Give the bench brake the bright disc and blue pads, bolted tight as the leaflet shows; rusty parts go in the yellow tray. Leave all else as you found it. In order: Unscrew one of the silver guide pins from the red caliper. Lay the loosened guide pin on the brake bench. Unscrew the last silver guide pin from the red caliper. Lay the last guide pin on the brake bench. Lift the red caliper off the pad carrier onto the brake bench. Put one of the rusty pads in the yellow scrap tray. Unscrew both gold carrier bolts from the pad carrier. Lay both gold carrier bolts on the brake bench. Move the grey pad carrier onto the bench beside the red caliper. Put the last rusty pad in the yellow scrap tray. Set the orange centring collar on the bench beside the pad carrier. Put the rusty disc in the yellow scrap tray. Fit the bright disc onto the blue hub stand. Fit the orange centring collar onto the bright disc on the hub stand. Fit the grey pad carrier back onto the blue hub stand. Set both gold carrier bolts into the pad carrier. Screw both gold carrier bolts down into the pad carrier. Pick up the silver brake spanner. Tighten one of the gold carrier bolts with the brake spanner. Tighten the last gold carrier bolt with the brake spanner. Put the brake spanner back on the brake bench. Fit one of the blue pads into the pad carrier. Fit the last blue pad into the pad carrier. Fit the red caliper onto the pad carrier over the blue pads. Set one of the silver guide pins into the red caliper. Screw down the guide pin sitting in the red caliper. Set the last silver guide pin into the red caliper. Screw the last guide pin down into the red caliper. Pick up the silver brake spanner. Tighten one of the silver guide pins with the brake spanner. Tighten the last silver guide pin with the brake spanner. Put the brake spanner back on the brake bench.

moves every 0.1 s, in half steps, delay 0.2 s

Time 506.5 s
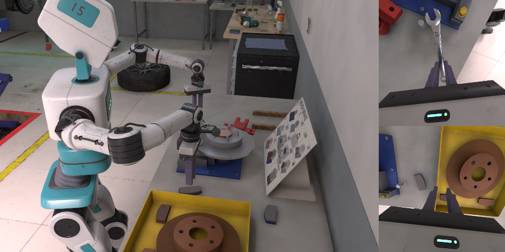C528 R499694511500600500477500403028e457619448 L509709676500600500407500464016e436627683

L497514499500422500500
L500514500500422500500e503494496
L500514500500422500500
L499512498499422498500
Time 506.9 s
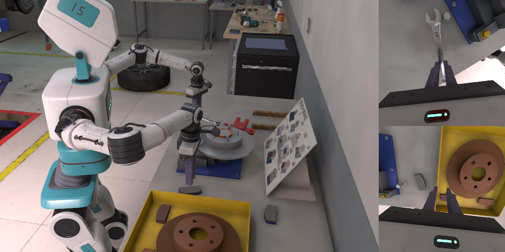C528 R499694511500600500477500403028e457619448 L509712676500600500443500418016e436628684

L499514498499422498500
L500514500500422500500
L500514500500422500500
L499514498500422500500
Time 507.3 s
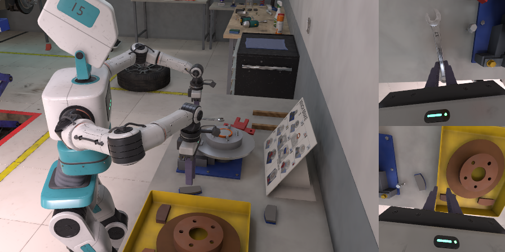C528 R499694511500600500477500403028e457619448 L509715676500600500491500400016e436627683

L499514498500422500500
L499514498500422500500e503512501
L499514498502422499500e503510501
L498520501502428499500e502504499
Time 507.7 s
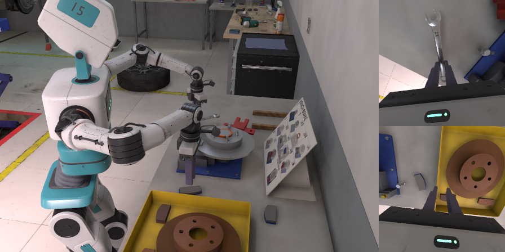C528 R499694511500600500477500403028e457619448 L508719675500600500555500416016e437628683

L500526500499438498500
L500532500499458498500
L500534500500482500500
L500526500
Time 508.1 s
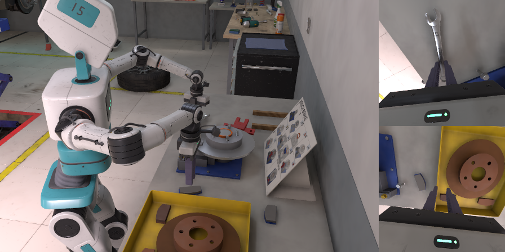C528 R499694511500600500477500403028e457619448 L508723675500600500587500450016e438630682

L500512500502500499500
L500502500502498499524
hold
hold
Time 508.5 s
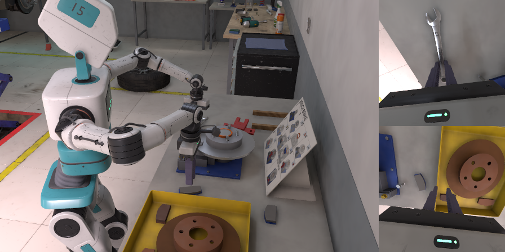C528 R499694511500600500477500403028e457619448 L508729675500600500590500457016e439633682

hold
hold
hold
hold
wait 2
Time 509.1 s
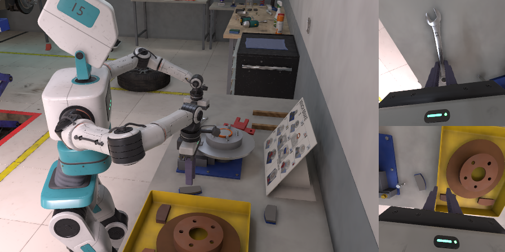C528 R499694511500600500477500403028e457619448 L508728675500600500591500458016e439633682

hold
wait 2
R504500470 L500470500
R507500442 L499436494500502500500
R507500430e464510467 L497414461501510497500
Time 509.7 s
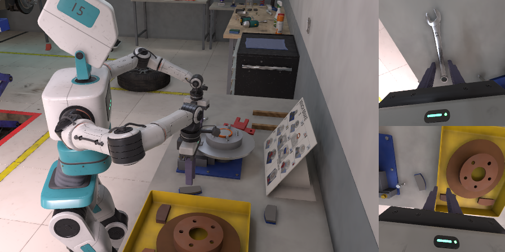C528 R499694511500600500477500403028e457619448 L508728675500600501591500458040e439632682

R507500437e467506473 L495408428500520496504
R505500463 L495408412500524496500
R502500487 L493412408502524495506
L492426402502524495500
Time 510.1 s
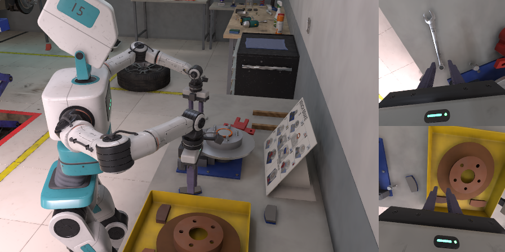C528 R501694497500600501477501403028e450622442 L508712667503600501587498451040e435624683

R500500500 L493440395502522495500
L492458388503522496500e525466466
L492472381503524496504e532468458
L489486376502524495500e537474450
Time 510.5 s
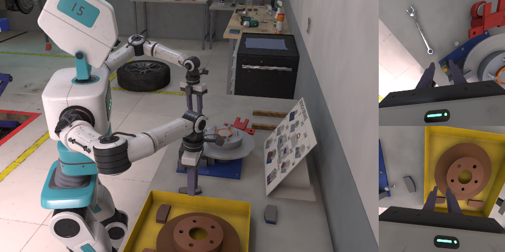C528 R501694496500600500477500403028e449622441 L506695646507600502577495436046e436616680

L489496372502524495500e542480443
L490498369502524495500e546482434
L490500369502522495504e547484427
L489500372503522496500e545488419
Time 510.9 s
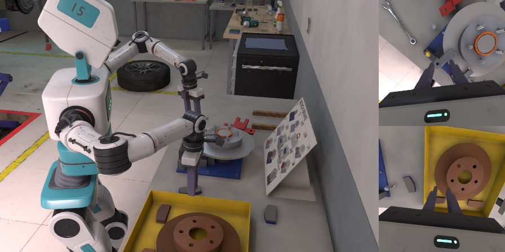C528 R501694496500600500477500403028e450622441 L504691622511599503566495425050e444609669

L491502371503524496500e542492411
L491504371503524494500
L491510375503522494503
L490526382503522494500
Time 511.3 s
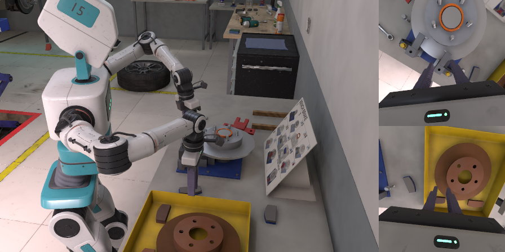C528 R501694496500600500477500403028e450622441 L502691590515599503549495413054e454606651

L491542387503524494500
L492558393503524494500
L494572401504522495504
L494580410504522495500
